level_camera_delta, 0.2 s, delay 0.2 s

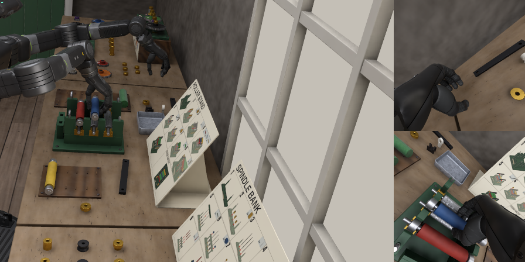R -245 801 1677, -20 98 -5, 95 21 22, 20, tips 15 30 124, 20 65 125, 4 65 125, -12 65 122, -28 63 109. L -54 808 2132, 0 100 0, -99 0 -13, 35, tips 15 -22 125, 21 -72 126, 4 -72 125, -13 -73 122, -28 -74 109. Base. Camera 918, 7 45 89, 99 -15 0

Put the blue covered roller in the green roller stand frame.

R499521500500500500485t500528489i500484494m500493498r501494498l500501500 L500500500500500500499t500501500i500500500m500500500r500500500l500500500 B500500500
